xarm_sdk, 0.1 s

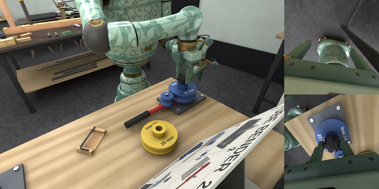R 458 -138 926, 0 0 -100, 94 -35 0, 45. L 395 114 754, 0 0 -100, 0 -100 0, 110. Base. Camera 739 -648 1252, -58 57 -58, 73 68 -6
right.set_servo_cartesian([458.3, -137.8, 925.6, -179.8, -0.1, 69.6])
right.set_gripper_position(345)
left.set_servo_cartesian([394.6, 114.2, 754.2, -180.0, 0.0, 0.0])
left.set_gripper_position(850)
base.move(0.0, 0.0, 0.0)

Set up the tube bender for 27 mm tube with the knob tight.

right.set_servo_cartesian([459.6, -137.6, 925.1, -179.8, -0.1, 68.5])
right.set_gripper_position(270)
left.set_servo_cartesian([395.0, 114.1, 754.1, -180.0, 0.0, 0.0])
base.move(0.0, -0.1, 0.0)
